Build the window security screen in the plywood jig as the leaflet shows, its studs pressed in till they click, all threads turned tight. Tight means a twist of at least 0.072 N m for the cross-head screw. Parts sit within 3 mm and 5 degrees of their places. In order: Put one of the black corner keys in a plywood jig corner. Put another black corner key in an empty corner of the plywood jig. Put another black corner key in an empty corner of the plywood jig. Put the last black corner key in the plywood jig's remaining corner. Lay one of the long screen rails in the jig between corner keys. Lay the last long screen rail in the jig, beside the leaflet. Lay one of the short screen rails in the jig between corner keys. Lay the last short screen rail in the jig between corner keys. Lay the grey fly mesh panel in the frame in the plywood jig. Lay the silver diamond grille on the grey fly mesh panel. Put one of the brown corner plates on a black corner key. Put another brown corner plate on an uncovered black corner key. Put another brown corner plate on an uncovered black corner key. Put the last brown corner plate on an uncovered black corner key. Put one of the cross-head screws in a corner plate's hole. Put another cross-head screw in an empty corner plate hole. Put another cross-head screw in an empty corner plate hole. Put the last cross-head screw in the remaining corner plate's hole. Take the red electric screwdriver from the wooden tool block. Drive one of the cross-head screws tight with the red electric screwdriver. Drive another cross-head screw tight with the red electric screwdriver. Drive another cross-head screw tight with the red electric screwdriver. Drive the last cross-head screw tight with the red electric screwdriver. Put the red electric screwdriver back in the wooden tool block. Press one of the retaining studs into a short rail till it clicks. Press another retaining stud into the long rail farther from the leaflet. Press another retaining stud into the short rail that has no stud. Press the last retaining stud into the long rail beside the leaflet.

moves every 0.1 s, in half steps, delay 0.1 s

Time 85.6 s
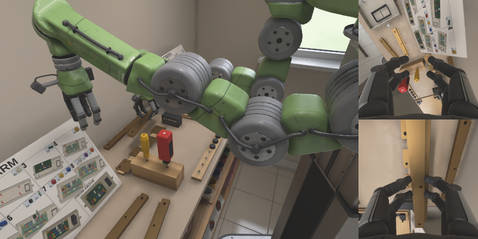C534 R470639470499600500408499539022t518480646i518519645m482519646r482481646e540581436 L435586379500600500436500577039t518527647i518473647m482473647r482527647e502547350

R600500545501502498500
R600500545
R599502547
R601504548
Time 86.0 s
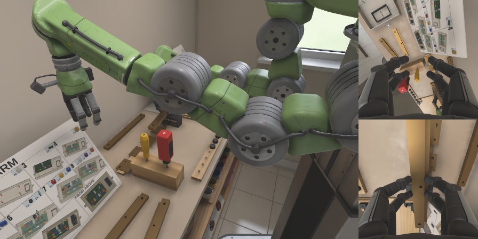C534 R488639479499600501408499540022t518480646i518519645m482519646r482481646e554586434 L435586379500600500436500577039t518527647i518473647m482473647r482527647e502547350

R599504547499502497500
R599504547
R599504549
R599506549501502498500
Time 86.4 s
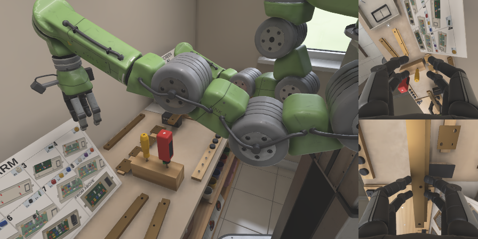C534 R509640490499600500409499541022t518480646i518519645m482519645r482481646e562590433 L435586379500600500436500577039t518527647i518473647m482473647r482527647e502547350

R599506549
R599506549
R599506547
R600508545501502498500
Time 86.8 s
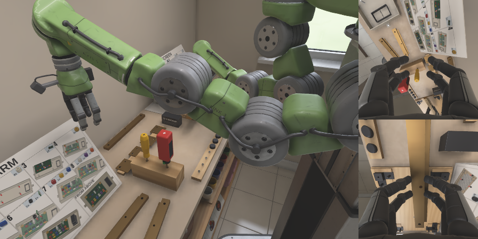C534 R530642501499600500409500542022t518480646i518519645m482519645r482481646e567592434 L435586379500600500436500577039t518527647i518473647m482473647r482527647e502547350

R601510543
R600510541
R600512541501502498500
R599514542
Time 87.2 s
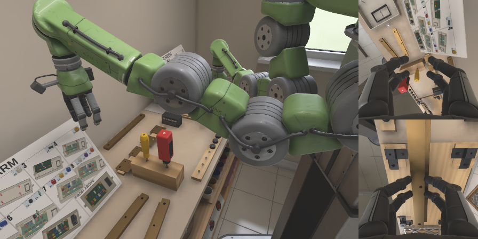C534 R551644510500600500410500543022t518480646i518519645m482519645r482481646e571594437 L435586379500600500436500577039t518527647i518473647m482473647r482527647e502547350

R597518543
R588522539503502499500
R575526534
R548528520
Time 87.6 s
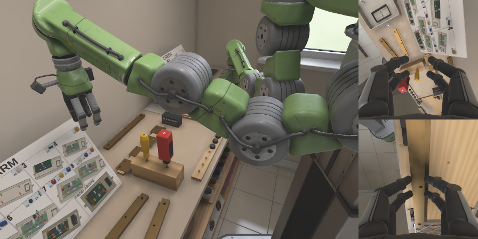C534 R572650521500600500410500544022t518480646i518519645m482519645r482481646e574596444 L435586379500600500436500577039t518527647i518473647m482473647r482527647e502547350

R523526508
R508516501
hold
hold
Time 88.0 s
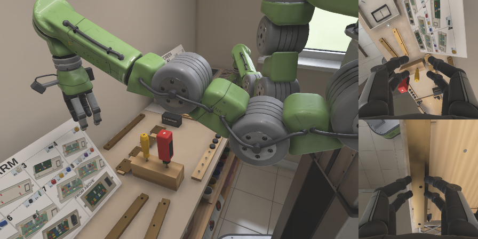C534 R575654522500600500410500544022t518480646i518519645m482519645r482481646e575598445 L435586379500600500436500577039t518527647i518473647m482473647r482527647e502547349

hold
hold
hold
hold
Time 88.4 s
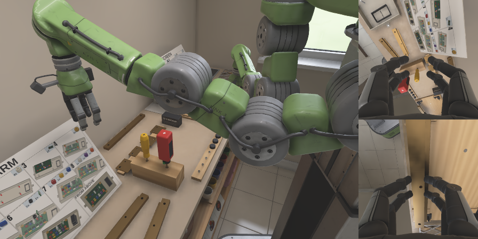C534 R575654522500600500410500544022t518480646i518519645m482519645r482481646e575598445 L435586379500600500436500577039t518527647i518473647m482473647r482527647e502547350

hold
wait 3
R503500499
R503506499
R503508499
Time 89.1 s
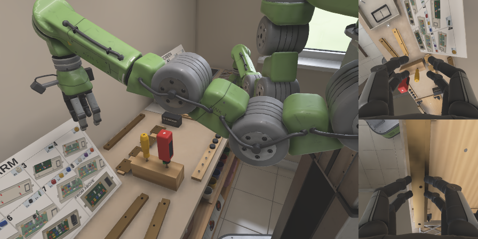C534 R575655522500600500410500544022t518480646i518519645m482519645r482481646e575598445 L435586379500600500436500577039t518527647i518473647m482473647r482527647e502547350

R503508499
R501508498499502502500
R502510496
R501508498500500500500
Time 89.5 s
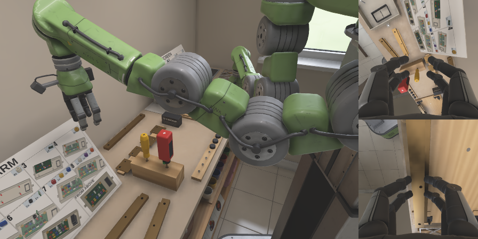C534 R575657522500600500411500545022t518480646i518519645m482519645r482481646e575599445 L435586379500600500436500577039t518527647i518473647m482473647r482527647e502547350

R503508499t500515494i500480492m500479492r500523490
R503508499
R501508498
R501510498
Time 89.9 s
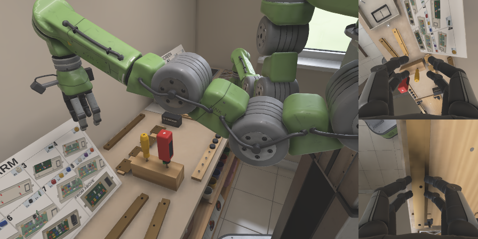C534 R575659522500600500410500545022t518481646i518519646m482519645r482481645e575600445 L435586379500600500436500577039t518527647i518473647m482473647r482527647e502547350

R501512498
R503512497
R503506499
hold
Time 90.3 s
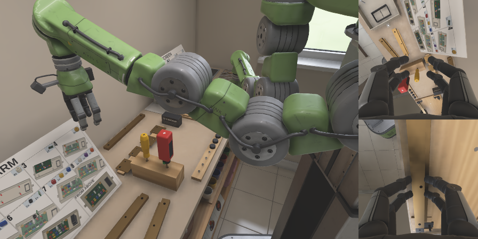C534 R575662522500600500410500544022t518481645i518519646m482519646r482481645e575601445 L435586379500600500436500577039t518527647i518473647m482473647r482527647e502547350

hold
R503500497t500507497i500489496m500488496r500512496
Rt500499500i500499500m500499500r500501500
Ri500501500m500501500r500499500
Rt500499500i500501500m500501500r500499500
Rt500498500i500502500m500502500r500498500
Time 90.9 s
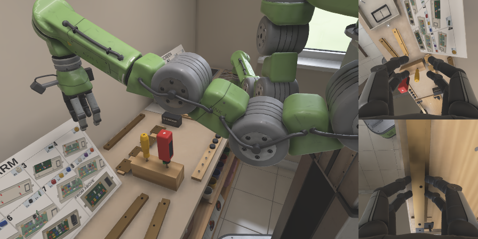C534 R575662522500600500410500544026t518479646i518521646m482521646r482479646e575601445 L435586379500600500436500577039t518527647i518473647m482473647r482527647e502547350

Rt500497500i500502500m500502500r500498500
Ri500503500m500503500r500497500
Rt500499500i500503500m500503500r500498500
Ri500503500m500503500
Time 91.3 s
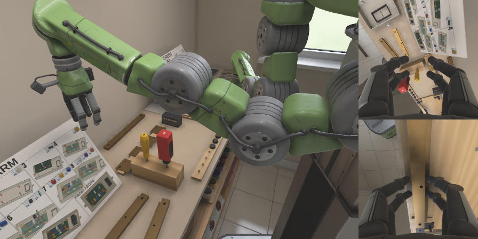C534 R575662522500600500410500544031t518476646i518523646m482523645r482476646e575601445 L435586379500600500436500577039t518527647i518473647m482473647r482527647e502547350

hold
hold
Rm500502501
hold
hold
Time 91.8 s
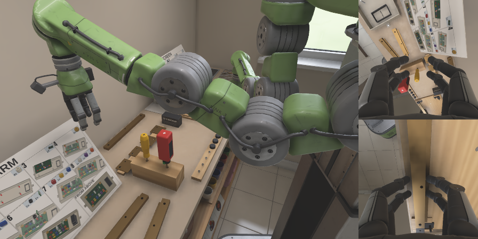C534 R575662522500600500410500544032t518476646i518524646m482524646r482476646e575601445 L435586379500600500436500577039t518527647i518473647m482473647r482527647e502547350

R501496498i500500501e500488500
R501486498i500499500
R501474498t500497500i500502500m500504500r500497500
R497464497500496500500t500491500i500509500m500509500r500491500
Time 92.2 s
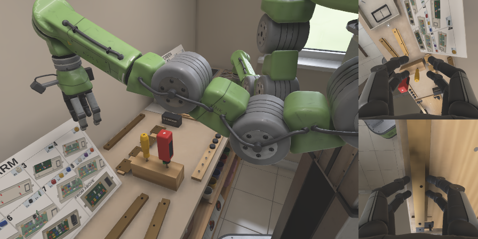C534 R575660522500600500410500544032t518476646i518525646m482525646r482476646e575599445 L435586379500600500436500577039t518527647i518473647m482473647r482527647e502547350

R492456494500492500500t500485501i500515501m500514501r500485501
R479466488500482500500t500482501i500518501m500517501r500481501
R465478484500470500500t500481500i500519500m500518500r500480500
R458486481500464500500t500482500i500519500m500519500r500481500
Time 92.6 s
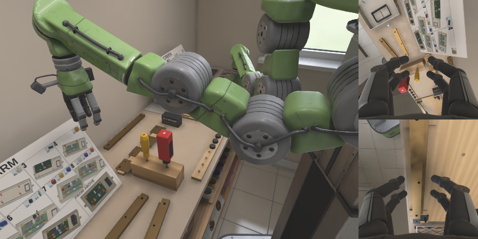C534 R571653521500600500406500535066t518459647i518541647m482541647r482460647e574596443 L435586379500600500436500577039t518527647i518473647m482473647r482527647e502547350

R456488480499464502500t500486500i500515500m500515500r500485500
R456490480499464502500m500509499
R456492480500464500500m500504499
R456494480500464500500
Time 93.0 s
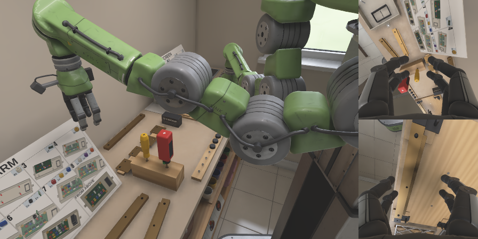C534 R561650517500600500400500508099t518442647i518557647m482557647r482442647e571597440 L435586379500600500436500577039t518527647i518473647m482473647r482527647e502547350

R456494480499462502500
R456494480499462502500
R456496480500464500500
R456496480500464500500
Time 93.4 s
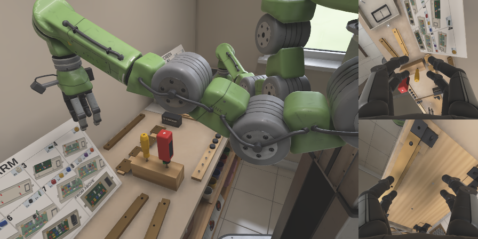C534 R551649513500600500402500480100t518442647i518558647m482558646r482442647e570597438 L435586379500600500436500577039t518527647i518473647m482473647r482527647e502547350

R456496480499464502500
R456496480499464502500
R457496478500462500500
R457496478500462500500
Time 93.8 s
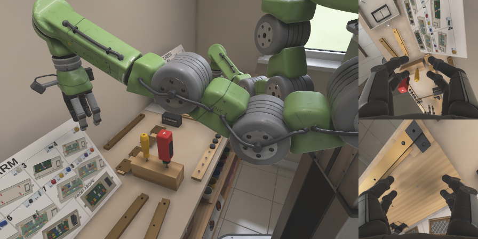C534 R541649509500600500411500454100t518442647i518558647m482559646r482442647e568598437 L435586379500600500436500577039t518527647i518473647m482473647r482527647e502547350

R456496480499464502500
R455496482499464502500
R456498480500464500500
R456498480500464500500
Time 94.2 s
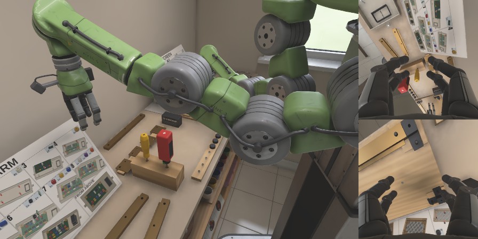C534 R531649505500600500427500431100t518442647i518558647m482559646r482442647e565598436 L435586379500600500436500577039t518527647i518473647m482473647r482527647e502547350

R456498480499464502500
R456498480499464502500
R456498480499462502500
R457498478500462500500
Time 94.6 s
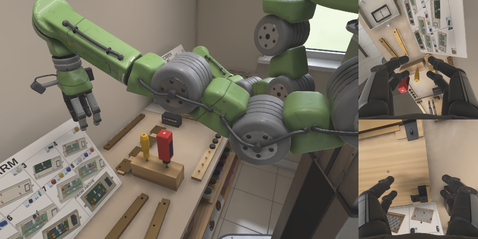C534 R521649501500600500449500414100t518442647i518558647m482559646r482442647e563598437 L435586379500600500436500577039t518527647i518473647m482473647r482527647e502547350

R457498478500464500500
R456496480499464502500
R458498481499464502500
R458498481500464500500
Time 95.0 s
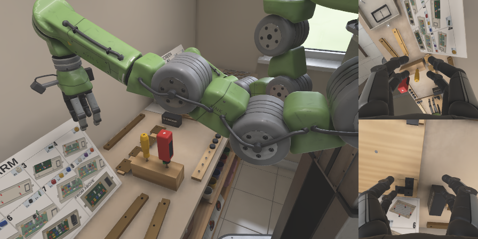C534 R511648497500600500475500403100t518442647i518558647m482559646r482442647e559599438 L435586379500600500436500577039t518527647i518473647m482473647r482527647e502547350

R458498481502464501500
R459498479501466503500
R458498481499466502500
R461500480500466500500
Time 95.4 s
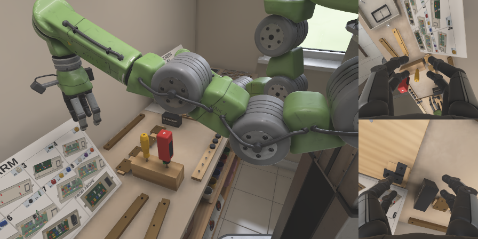C534 R502649493500600500501500400100t518442647i518558647m482559646r482442647e555599439 L435586379500600500436500577039t518527647i518473647m482473647r482527647e502547350

R458498481500464500500
R458498481499464502500
R458498481499464502500
R459498479502464501500
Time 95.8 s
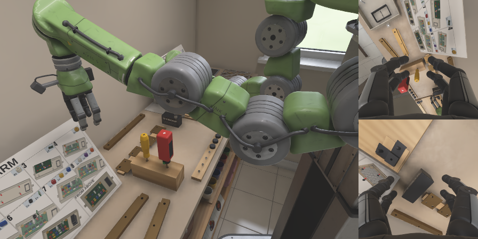C534 R492649489501600499528499404100t518442647i518558647m482559646r482442647e549599440 L435586379500600500436500577039t518527647i518473647m482473647r482527647e502547350

R458498481502466501500
R458498481499466502500
R458498481499464502500
R457498478499464502500
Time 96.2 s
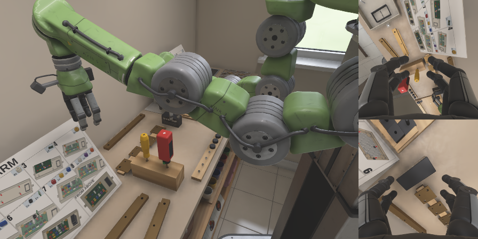C534 R483649485501600500553499415100t518442647i518558647m482559646r482442647e544598441 L435586379500600500436500577039t518527647i518473647m482473647r482527647e502547350

R456498480499464502500
R460498482502466501500
R468500483502472501500
R477498488499480502500
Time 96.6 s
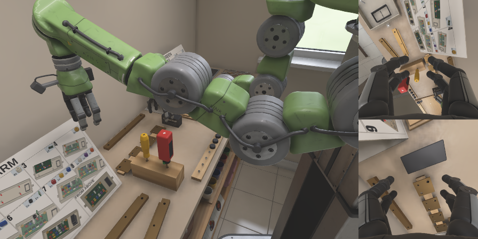C534 R473649482501600500573499432100t518442647i518558647m482559646r482442647e538598441 L434586379500600500436500577039t518527647i518473647m482473647r482527647e502547350

R484498491499486502500
hold
hold
hold
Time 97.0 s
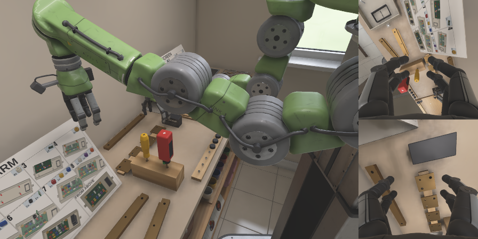C534 R470649480500600499579499438100t518442647i518558647m482559646r482442647e536597442 L435586379500600500436500577039t518527647i518473647m482473647r482527647e503547350

hold
B500499501
B497495511
R501498498 B493487528
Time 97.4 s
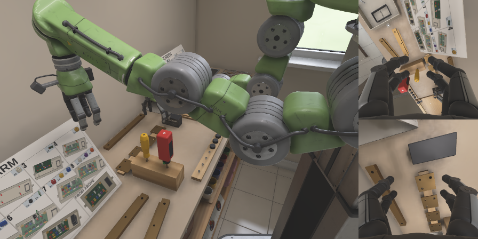C534 R469649480500600499579500439100t518442647i518558647m482559646r482442647e536598442 L435586378500600500436500576039t518527647i518473647m482473647r482527647e503547349

B488479544
B486475553
B486475553
B489479545
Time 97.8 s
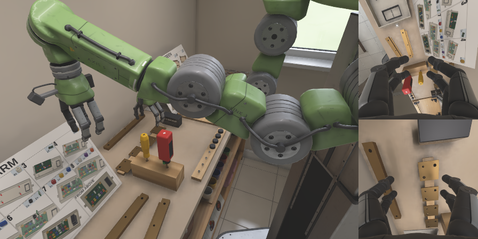C534 R460649470500600499587500451100t518442647i518558647m482559646r482442647e532598442 L441585365500600500425500566039t518527647i518473647m482473647r482527647e513547346

B493487529
hold
hold
hold
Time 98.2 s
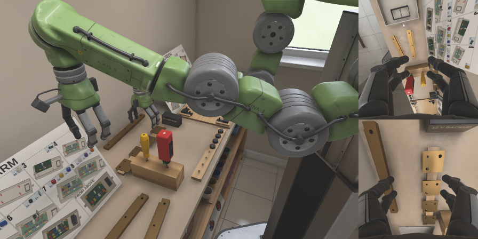C534 R456650467500600500590499456100t518442647i518558647m482559646r482442647e529597442 L443586360500600500422500562039t518527647i518473647m482473647r482527647e515547345

hold
hold
hold
hold
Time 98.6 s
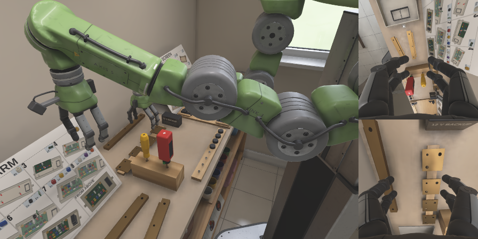C534 R457649467500600499590500456100t518442647i518558647m482559646r482442647e530598442 L443585360500600500422500562039t518527647i518473647m482473647r482527647e516547345

R501498498
hold
hold
R486494502
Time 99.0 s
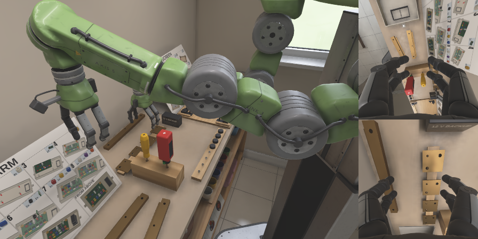C534 R457649467500600500590500456100t518442647i518558647m482559646r482442647e530597442 L443586360500600500422500562039t518527647i518473647m482473647r482527647e516547345

R466492511
R448494518
R436502520
R438512516 L503500499
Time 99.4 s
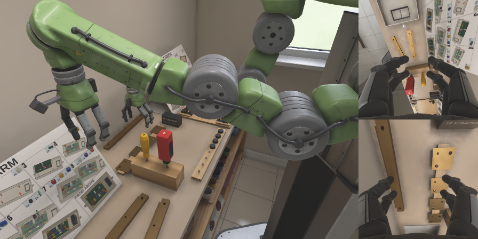C534 R446649470501600499590499456100t518442647i518558647m482559646r482442647e519592446 L443586360500600500422500562039t518527647i518473647m482473647r482527647e516547345

R451520511503498503500
R473524506
R495522502
R503512499
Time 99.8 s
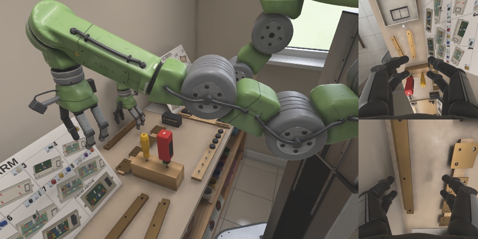C534 R439655472500600500590500456100t518442647i518558647m482559646r482442647e513590448 L443586360500600500422500562039t518527647i518473647m482473647r482527647e516547345

hold
hold
hold
hold
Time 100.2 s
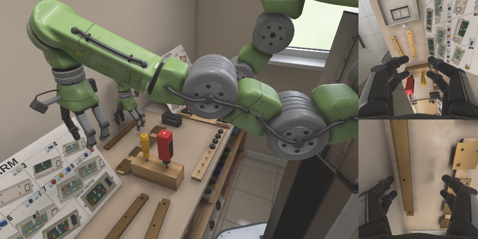C534 R439655472500600500590500456100t518442647i518558647m482559646r482442647e513590447 L443586360500600500422500562039t518527647i518473647m482473647r482527647e516547345

hold
hold
hold
hold
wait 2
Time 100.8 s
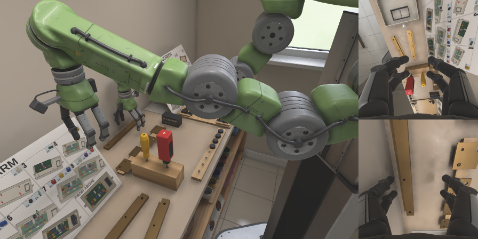C534 R439655472500600500590500456100t518442647i518558647m482559646r482442647e513590447 L443586360500600500422500562039t518527647i518473647m482473647r482527647e516547345

R503514497
R505532498500502500500
R505534498
R503528497500500500500
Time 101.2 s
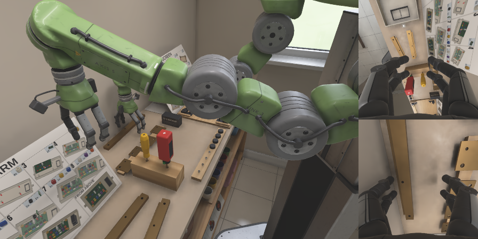C534 R439661472500600500590500456100t518442647i518558647m482559646r482442647e513592448 L443586360500600500422500562039t518527647i518473647m482473647r482527647e516547345

R503524497
R503520497
R505510498
R505502498
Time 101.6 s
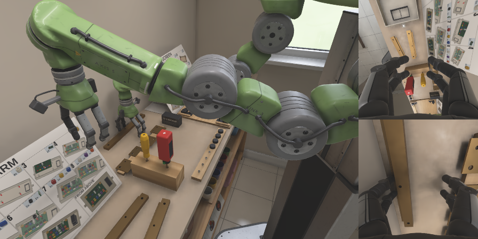C534 R439665472500600500590500456100t518442647i518558647m482559646r482442647e512593448 L443586360500600500422500562039t518527647i518473647m482473647r482527647e516547345

hold
Rt500506500i500499499m500497500r500501499
R503498499t500511500i500493499m500491500r500507499
Rt500513500i500489500m500487500r500511500
Rt500497500i500488500m500487500r500512500
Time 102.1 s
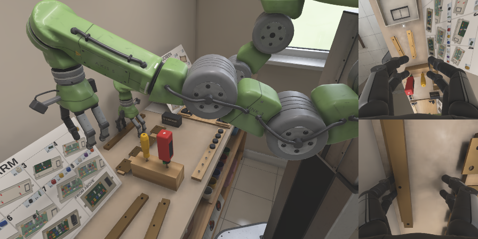C534 R439666472500600500590500456089t518449647i518554646m482553646r482446646e512593448 L443586360500600500422500562039t518527647i518473647m482473647r482527647e516547345

Ri500487500m500488500r500513500
Ri500488500m500488500r500499500
Ri500488500m500488500r500497500
Ri500488500m500488500
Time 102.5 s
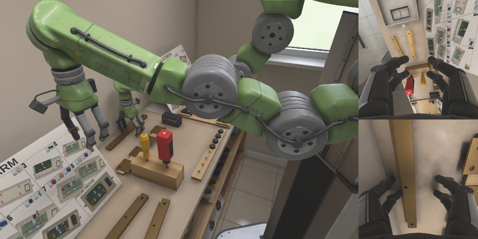C534 R439666472500600500590500456079t518444647i518539647m482538646r482454647e512593448 L443586360500600500422500562039t518527647i518473647m482473647r482527647e516547345

Ri500488500m500490500
Rt500510500i500497500m500497500r500508500
Rt500508500i500499500m500499500r500502500
Rt500511500i500497500m500497500r500507500
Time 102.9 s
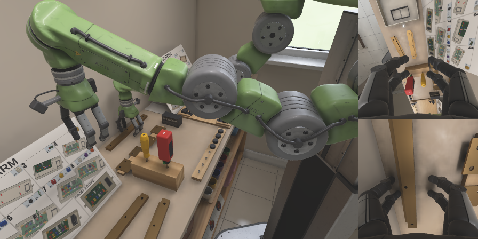C534 R439666472500600500590500456064t518449647i518529647m482529647r482455647e512593448 L443586360500600500422500562039t518527647i518473647m482473647r482527647e516547345

Rt500512500m500497500r500509500
Rt500512500i500497500r500512500
Rt500512500r500498500
Rt500512500
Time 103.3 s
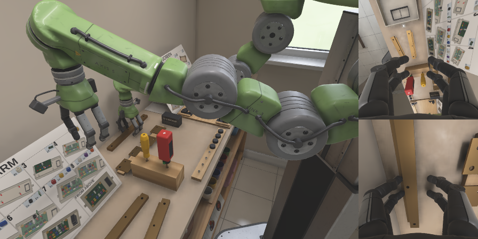C534 R439665472500600500590500456045t518464647i518526647m482526646r482463647e512593448 L443586360500600500422500562039t518527647i518473647m482473647r482527647e516547345

Rt500502499i500496499m500496499r500505499
Rt500503499i500490498m500490498r500514499
Rt500504498i500489497m500489497r500519497
Ri500493498m500493498r500513498
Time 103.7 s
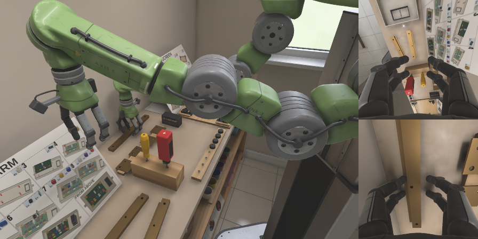C534 R439665472500600500590500456035t518469646i518520645m482520645r482468646e512593448 L443586360500600500422500562039t518527647i518473647m482473647r482527647e516547345

Rt500505500i500498500m500498500r500508499
Rt500504499i500493499m500493499r500506499
Rt500500502i500510503m500510503r500499502
Ri500512502m500512502r500498502
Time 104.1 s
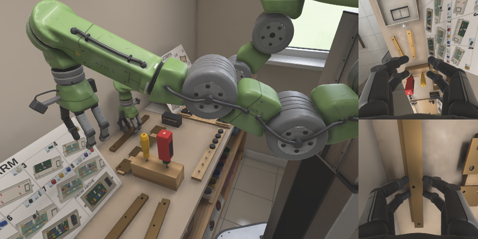C534 R439665472500600500590500456026t518474646i518517645m482517645r482475645e512593448 L443586360500600500422500562039t518527647i518473647m482473647r482527647e516547345

Ri500514502m500513502r500498502
Ri500505500m500505500
Ri500501500m500499500
Rt500498500i500501500m500501500r500496501
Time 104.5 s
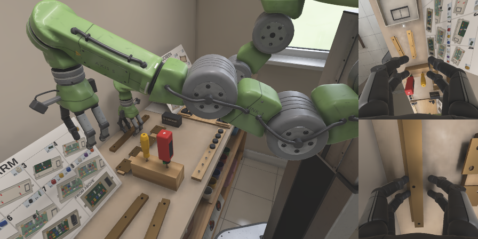C534 R439665472500600500590500456038t518473647i518528647m482527647r482475647e512593448 L443586360500600500422500562039t518527647i518473647m482473647r482527647e516547345

Rm500501500r500495500
Rr500494500
Rr500494500
Rr500495500
Rr500499500
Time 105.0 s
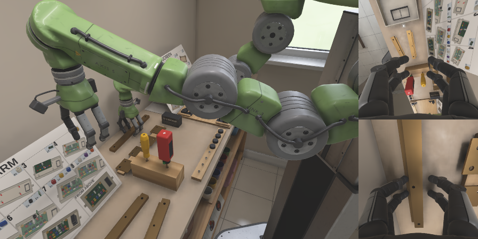C534 R439666472500600500590500456041t518472647i518529647m482529647r482469647e512593448 L443586360500600500422500562039t518527647i518473647m482473647r482527647e516547345

Rt500499499r500502500
hold
hold
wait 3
R505496498
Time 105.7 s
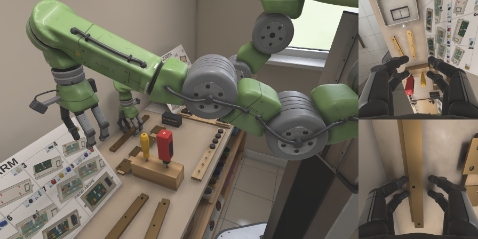C534 R439666472500600500590500456042t518471646i518529647m482529647r482471647e512593448 L443586360500600500422500562039t518527647i518473647m482473647r482527647e516547345

hold
hold
R503496499
hold
R503486499t500501500i500498499m500498499r500502499
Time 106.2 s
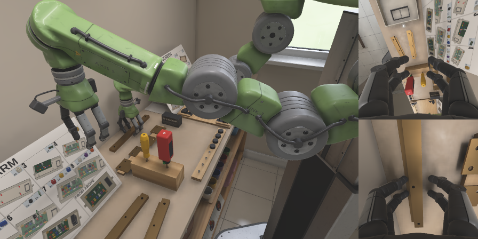C534 R439665472500600500590500456042t518471646i518529647m482529647r482471647e512593448 L443586360500600500422500562039t518527647i518473647m482473647r482527647e516547345

R503468497t500504499i500492498m500492498r500508498
R503458497t500500501i500498500m500498500r500502500
R503460497t500503499i500494499m500495499r500506499
R503472499t500499501i500503501m500503501r500497501
